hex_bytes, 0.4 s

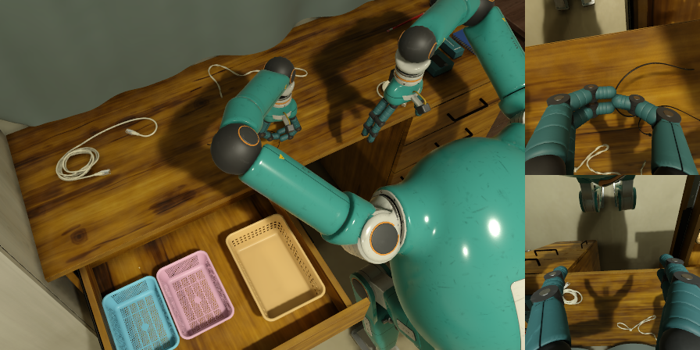R 284 873 746, 0 100 0, -89 0 -46, 126, tips 0 -75 146, 12 74 147, -12 74 147. L 11 995 806, 0 100 0, -96 0 -29, 0, tips 0 8 130, 12 -4 131, -12 -4 131. Camera 1159, -3 82 57, 100 4 0

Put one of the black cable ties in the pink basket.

8008008008008008000008008008008008008008008008007FD81D700800800800FFF800800800800800800800800800
